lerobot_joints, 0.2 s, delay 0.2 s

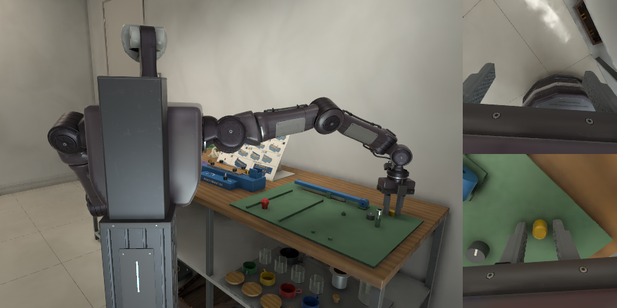R joints -20 105 -45 41 -44 56 67, 176 -827 787, 0 0 -100, -7 -100 0, 32. L joints 23 -5 7 77 -37 -102 32, 554 185 648, 0 0 -100, 0 -100 0, 110. Torso joints 580. Base. Camera -820 -175 1237, 97 -6 -23, -6 -100 2
{"right_j1.pos": -20.2, "right_j2.pos": 105.3, "right_j3.pos": -44.9, "right_j4.pos": 41.4, "right_j5.pos": -44.3, "right_j6.pos": 55.8, "right_j7.pos": 66.5, "right_grip.pos": 29, "left_j1.pos": 23.3, "left_j2.pos": -5.1, "left_j3.pos": 6.9, "left_j4.pos": 77.0, "left_j5.pos": -37.4, "left_j6.pos": -102.1, "left_j7.pos": 32.4, "left_grip.pos": 100, "t1.pos": 580.3, "forward.pos": 0.0, "left.pos": 0.0, "turn_left.pos": 0.0}

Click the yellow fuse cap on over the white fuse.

{"right_j1.pos": -20.8, "right_j2.pos": 105.4, "right_j3.pos": -44.6, "right_j4.pos": 41.3, "right_j5.pos": -44.1, "right_j6.pos": 56.1, "right_j7.pos": 66.8, "right_grip.pos": 0, "left_j1.pos": 23.3, "left_j2.pos": -5.1, "left_j3.pos": 6.9, "left_j4.pos": 77.0, "left_j5.pos": -37.4, "left_j6.pos": -102.1, "left_j7.pos": 32.4, "left_grip.pos": 100, "t1.pos": 580.3, "forward.pos": 0.1, "left.pos": 0.1, "turn_left.pos": 0.0}
